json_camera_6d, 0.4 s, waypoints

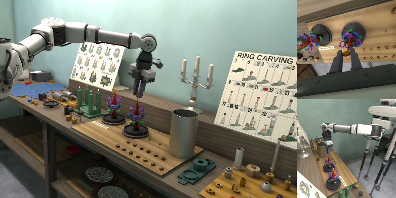R -46 -23 1069, -20 90 39, 74 40 -54, 20. Camera 461, 7 -96 -27
{"arm": {"position": [-0.046, -0.023, 1.069], "rotation": [0.643, -0.173, 0.746, 0.738, 0.401, -0.543], "gripper": 0.020}}

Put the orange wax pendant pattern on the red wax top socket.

{"arm": {"position": [-0.046, -0.017, 1.070], "rotation": [0.642, -0.174, 0.747, 0.739, 0.400, -0.542], "gripper": 0.018}}
